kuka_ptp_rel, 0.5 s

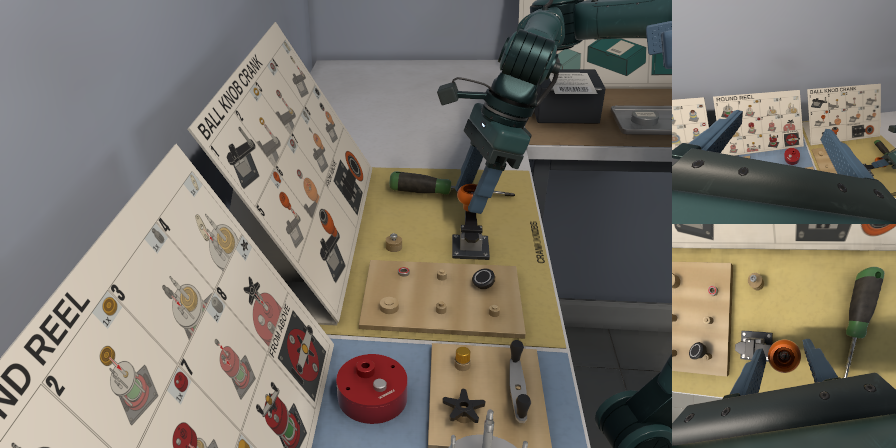R joints 63 63 -66 123 -116 87 62, 441 -259 60, 32 -2 -95, -8 -100 -1, 52. L joints 70 47 -25 124 -119 75 17, 498 167 409, 85 -47 -24, -52 -82 -24, 110. Torso joints 366. Camera 800 538 546, -16 -84 -52, -97 22 -5

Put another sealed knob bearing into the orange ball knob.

R: PTP_REL {A1 2.60, A2 -0.48, A3 1.72, A4 -0.18, A5 3.23, A6 2.55, A7 -1.96}
R: GRIP(47.9)
L: PTP_REL {A1 -0.05, A2 0.02, A3 0.01, A4 -0.03, A5 0.01, A6 -0.05, A7 -0.03}
